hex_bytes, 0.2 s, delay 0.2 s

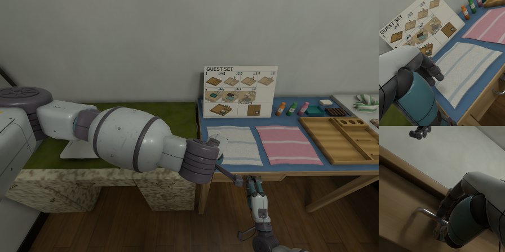R 293 723 317, -1 23 97, 1 -97 23, 16, tips 21 40 153, 30 80 154, 6 73 154. L 100 505 310, 6 99 13, -40 14 -91, 84, tips 21 -6 153, 30 -110 155, 5 -110 154. Base. Head 0 46. Camera 1398, 0 72 70, 100 0 0

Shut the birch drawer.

7F77D56BD800800800BFB7FD7D57FF80280E80180082F7FF8008008008008008004B6800800800800800800800800800800800800800800
